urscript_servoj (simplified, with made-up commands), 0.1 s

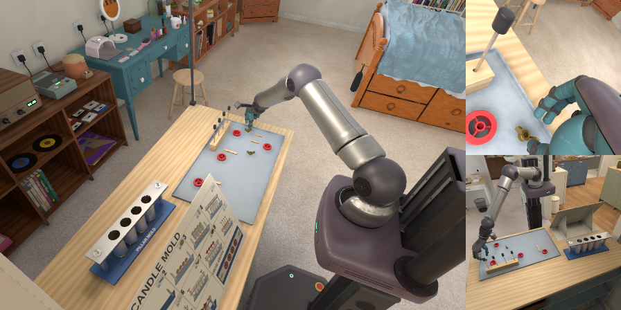R joints 44 76 -9 58 -12 12 30, 520 -538 55, -1 0 -100, 46 -89 -1, 27, tips 15 27 124, 23 68 126, 6 68 126, -10 40 66, -21 39 59. Torso joints 859. Base. Camera 279 539 891, 20 -69 -70, -93 -35 8
servoj([0.7636, 1.3195, -0.1631, 1.0116, -0.2051, 0.2067, 0.5192])
rq_move(184)
set_thumb([0.015, 0.027, 0.124])
set_index([0.023, 0.068, 0.126])
set_middle([0.006, 0.068, 0.126])
set_ring([-0.010, 0.040, 0.066])
set_little([-0.021, 0.039, 0.059])
set_torso([0.859])
set_base([0.000, 0.000, 0.0000])

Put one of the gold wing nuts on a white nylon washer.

servoj([0.7593, 1.3890, -0.1777, 0.9669, -0.1980, 0.1820, 0.5334])
rq_move(182)
set_thumb([0.015, 0.026, 0.124])
set_middle([0.006, 0.069, 0.126])
set_ring([-0.010, 0.040, 0.067])
set_little([-0.021, 0.040, 0.059])
set_base([0.000, 0.000, 0.0001])
